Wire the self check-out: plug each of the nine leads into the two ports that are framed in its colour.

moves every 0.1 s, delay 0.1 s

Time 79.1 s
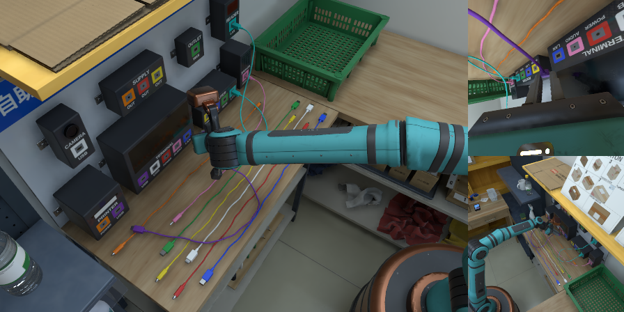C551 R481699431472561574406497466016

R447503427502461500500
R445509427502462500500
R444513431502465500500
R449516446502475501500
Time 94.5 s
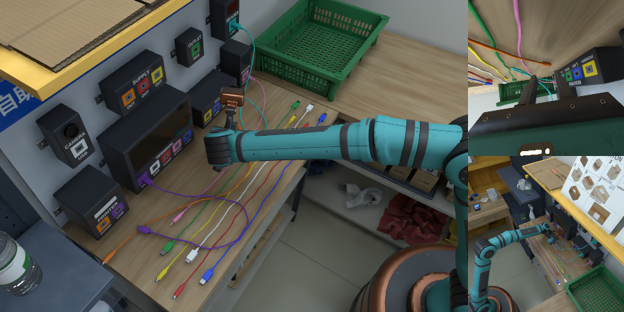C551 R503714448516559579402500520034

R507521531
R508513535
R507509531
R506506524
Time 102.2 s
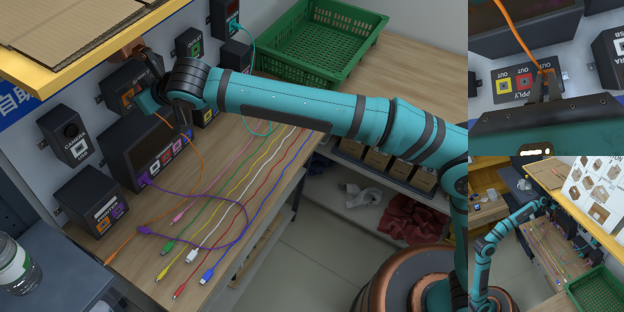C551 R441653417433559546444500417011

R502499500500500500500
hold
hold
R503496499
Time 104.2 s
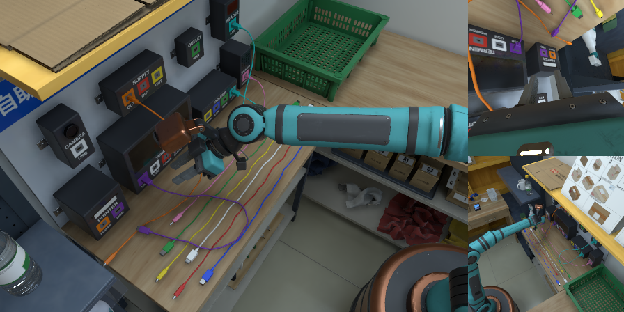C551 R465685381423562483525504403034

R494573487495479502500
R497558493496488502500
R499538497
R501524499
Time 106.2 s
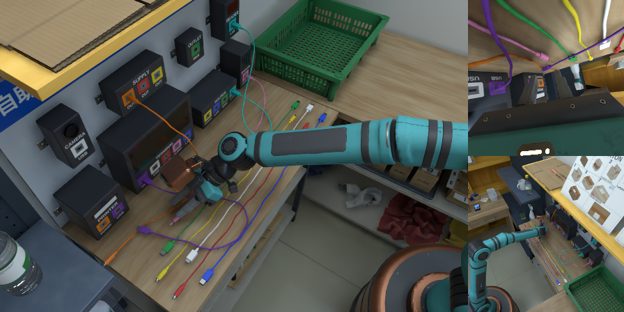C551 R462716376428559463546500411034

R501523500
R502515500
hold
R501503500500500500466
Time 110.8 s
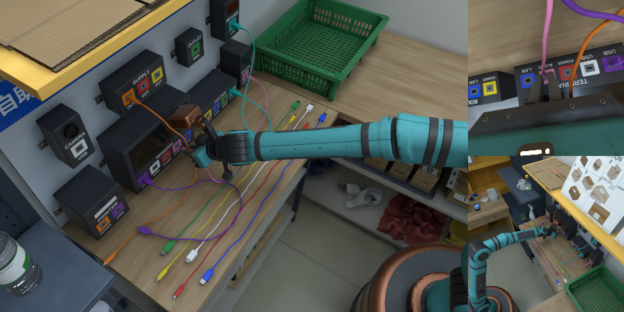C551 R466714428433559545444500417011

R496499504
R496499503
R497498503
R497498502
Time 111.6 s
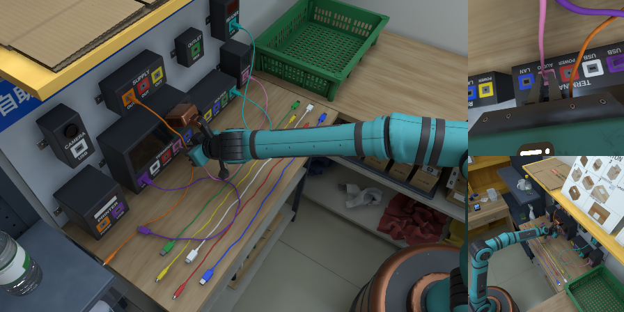C551 R464714430433559545444500417011

R498498502
R497498503
R495498504
R495498504
R495499504
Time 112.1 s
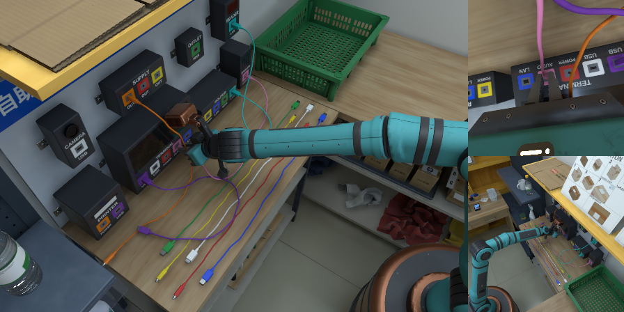C551 R463714430433559545444500417011

R494499505
R493499505
R493499505
R494499504
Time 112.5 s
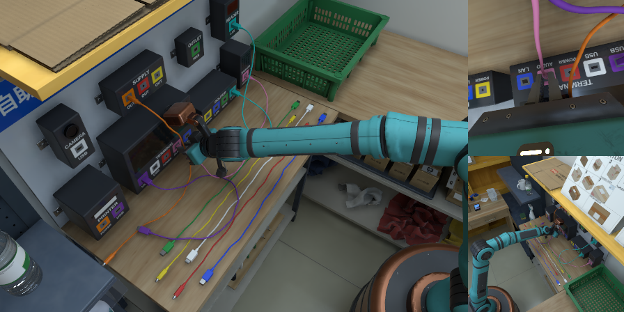C551 R462714431434559545444500417011

hold
hold
hold
R498499502
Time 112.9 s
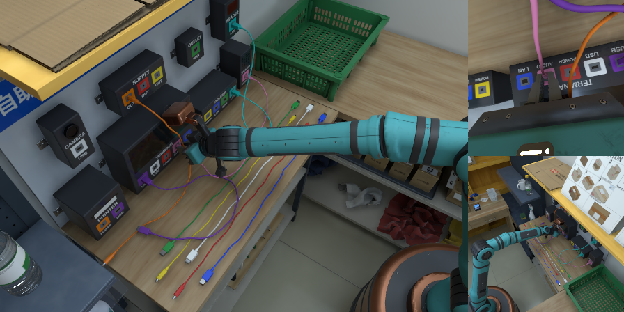C551 R462714431434560545444500417011

R500498500
R501498500
R501498500500500501519
R501498500
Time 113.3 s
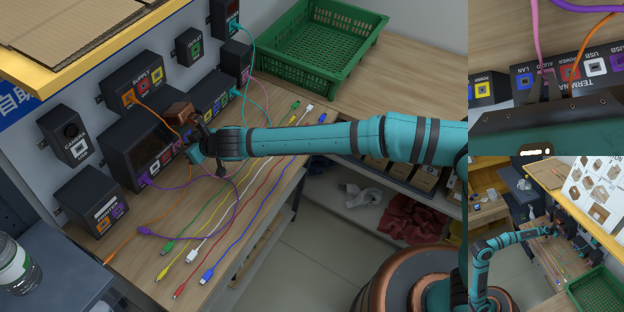C551 R462714431434560545444500417011

hold
hold
R502497499
R504494497
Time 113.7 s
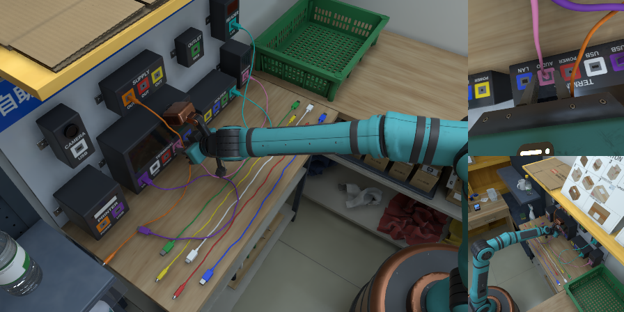C551 R462714431433559545444500417030

R508489495
R519482488
R531477480500501500500
R547469470499505500500
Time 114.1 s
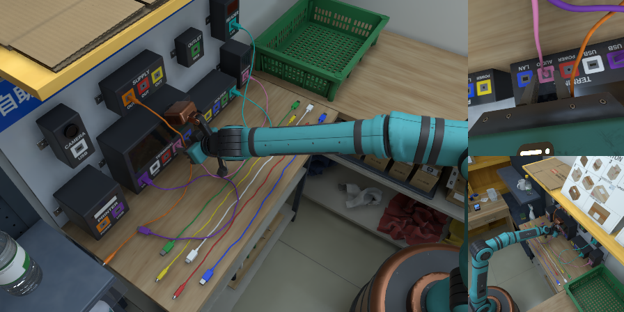C551 R463713430433559545444500417030

R561464465498511499500
R573461469497518499500
R580462480496524499500
R583468504496529499500
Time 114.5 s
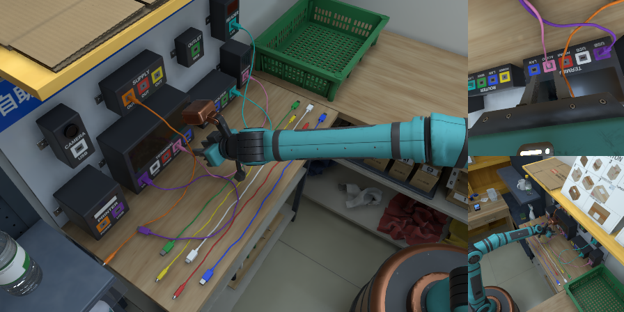C551 R479702421437560550437499422030

R582475529496533499500
R576485551497536498500
R569492566498539498500
R563497573499540498500
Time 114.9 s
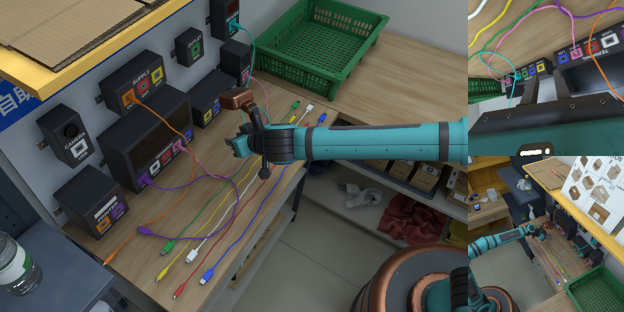C551 R504694425456563564416496446030

R560499575499540498500
R559499575500540498500
R559499574501540498500
R558498573502541499500
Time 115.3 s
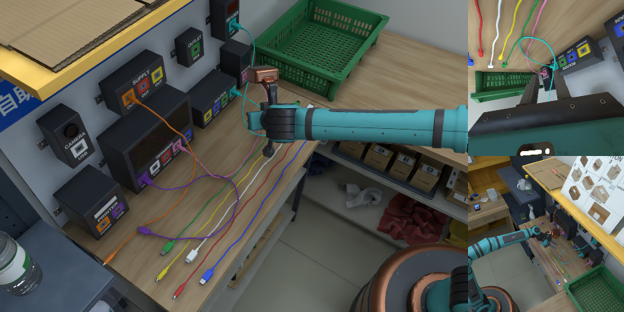C551 R522693447485565575401497484030

R557499572503541499500
R556501570504540498500
R555507568504539497500
R552522563504535496500
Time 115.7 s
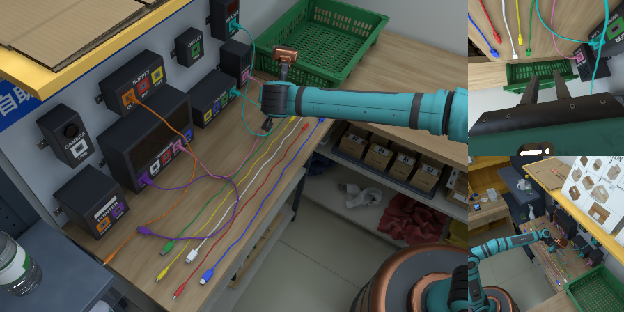C551 R540693468518563575403497525030

R545536555503530495500
R532544540502520496500
R519544523
R509534510
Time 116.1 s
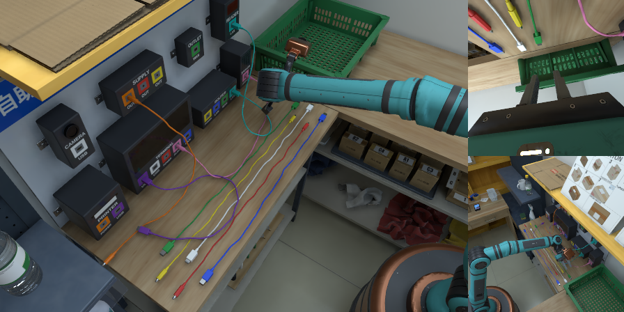C551 R554702486544560567417499555030

R504523503
hold
hold
hold
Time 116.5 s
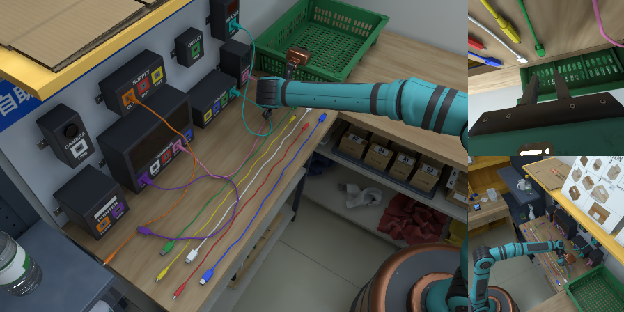C551 R556711489547559565419500559030

hold
R501499499
hold
R501499498
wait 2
R500512497
R500524497501500500500
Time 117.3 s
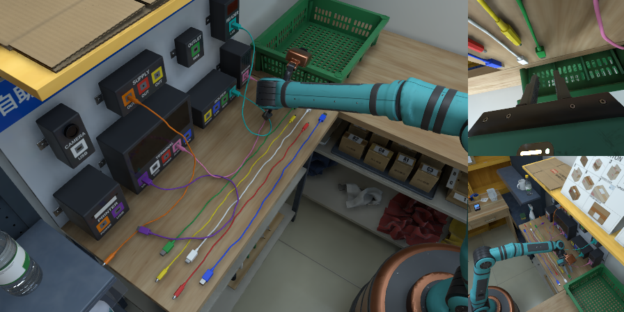C551 R556712489547559565419500559030

R500533497
R500531498
R501523499
R501515499
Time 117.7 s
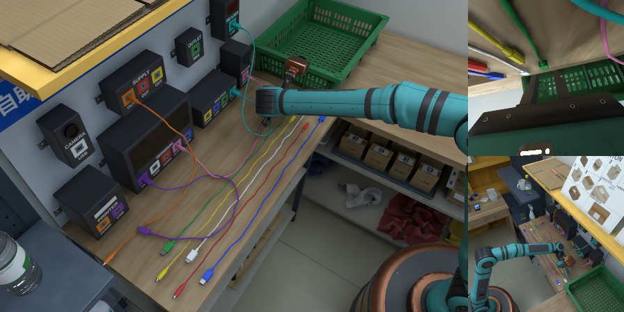C551 R556720488547559566419500559030

R501508499
R500503499500500500470
hold
R500499499
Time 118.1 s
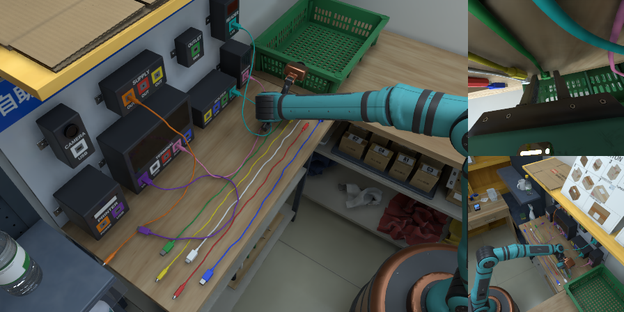C551 R556724488547559566419500559024

hold
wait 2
R500485499499499500500
R499470499498496501500
R496458497493488502500
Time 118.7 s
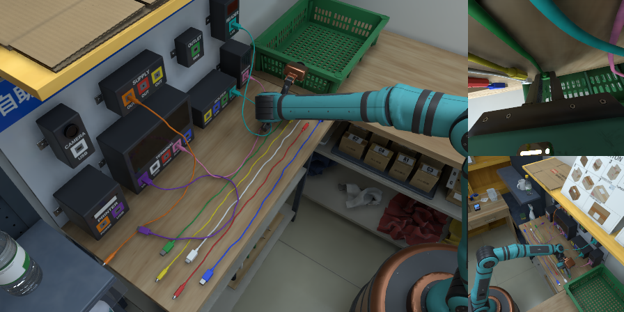C551 R556724488547559566419500558016

R492456494489479504500
R486460489486470504500
R480464485486465505500
R475469480489463504500
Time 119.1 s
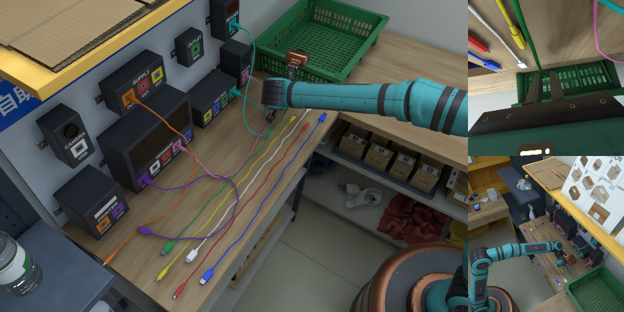C551 R554712487535566567410503544016

R471475477491462504500
R468481474494461503500
R466486472496461503500
R464489472498460504500
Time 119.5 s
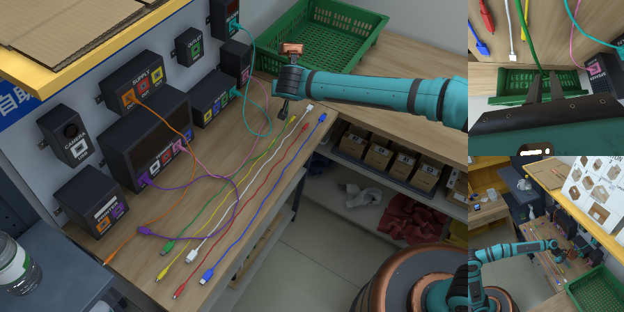C551 R546704481506574567400503506016

R463492473500460504500
R460495477502460505500
R457497481504461506500
R456500488506463507500
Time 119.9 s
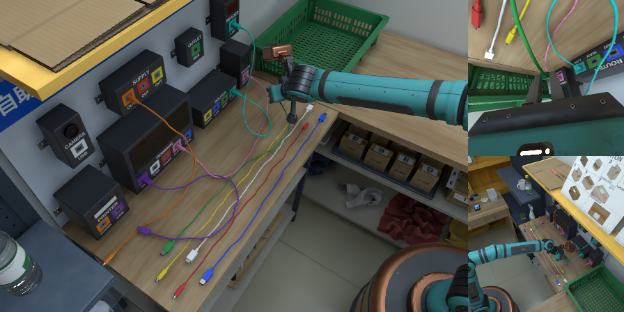C551 R535701473477575562406500465016

R457501494508465508500
R462502500509470508500
R467502504509474508500
R471503507509479508500
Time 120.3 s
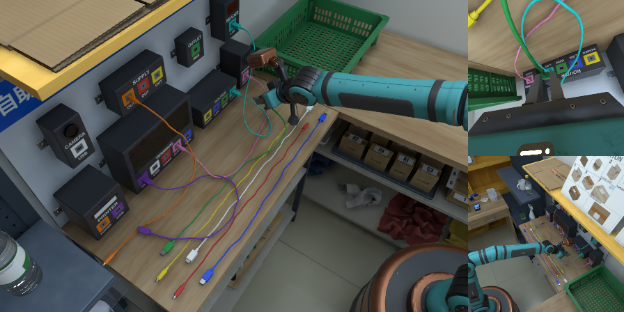C551 R521702471450569553426498433016

R472504510508483507500
R471507515506488505500
R470508518
R473507516
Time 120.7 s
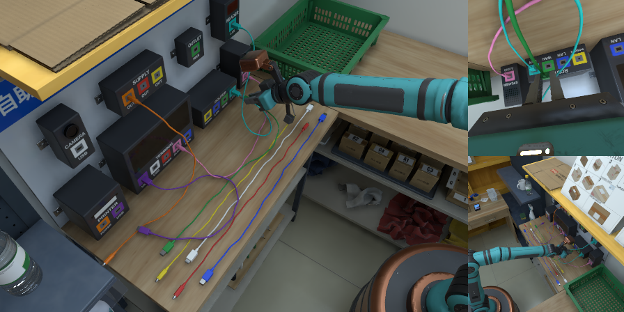C551 R512703473435560546441499419016

R480505512501499501500
R489502506
hold
hold
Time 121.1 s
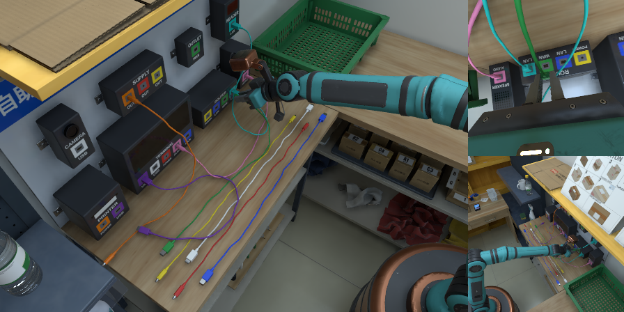C551 R505706478433559545444500417016

hold
R497509501
R494518503
R492524505
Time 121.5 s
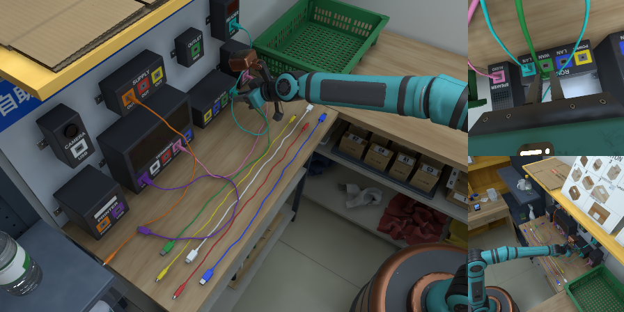C551 R504706479433558546444500417016

R492523505
R493515505
R493508504
R493504504
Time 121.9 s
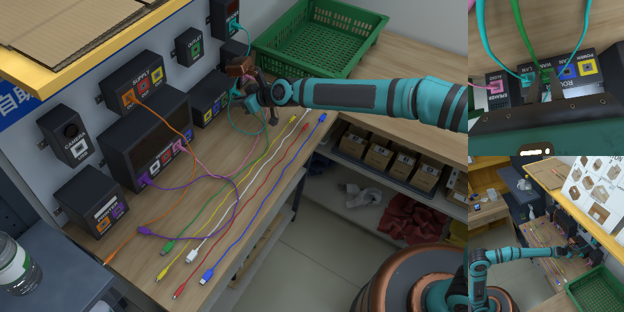C551 R502713480433559546444500417016

R494501503
R495499503
R496498502
R496498502
